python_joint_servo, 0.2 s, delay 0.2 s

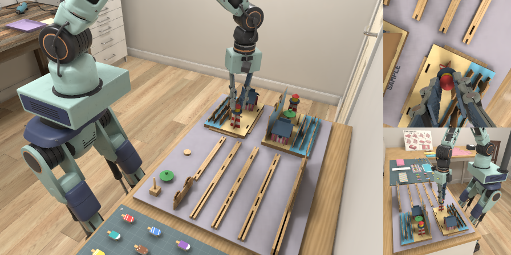R joints -14 36 24 100 -19 48 -84, 461 262 129, 0 0 -100, -76 -65 0, 21. Torso joints 375. Base. Camera 718 -564 662, -37 71 -60, 88 47 1
arm.servo_j([-0.236, 0.632, 0.412, 1.747, -0.328, 0.831, -1.473])
arm.gripper.move(0.021)
torso.move(0.375)
base.move(0.000, 0.000, 0.000)

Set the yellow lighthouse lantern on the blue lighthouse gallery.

arm.servo_j([-0.238, 0.632, 0.410, 1.747, -0.326, 0.831, -1.465])
arm.gripper.move(0.036)
